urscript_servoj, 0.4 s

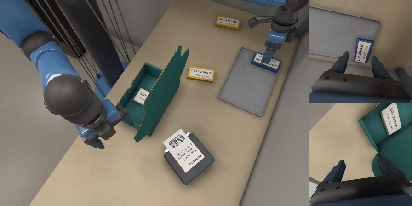R joints -4 16 105 3 -113 5, 534 -173 167, 13 6 -99, -1 100 6, 94. L joints 25 30 66 1 -85 -1, 597 453 72, 16 6 -99, -40 91 -1, 68. Torso joints 815. Base. Camera 722 -127 679, -34 17 -92, 59 80 -7
servoj([-0.0690, 0.2724, 1.8281, 0.0526, -1.9669, 0.0897]) # right
rq_move(0) # right
servoj([0.4358, 0.5150, 1.1445, 0.0122, -1.4873, -0.0181]) # left
rq_move(72) # left
set_torso([0.815])
set_base([0.000, 0.000, 0.0000])

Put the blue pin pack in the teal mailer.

servoj([0.4471, 0.5794, 1.0286, 0.0122, -1.4300, -0.0290]) # left
set_base([0.000, 0.000, 0.0001])
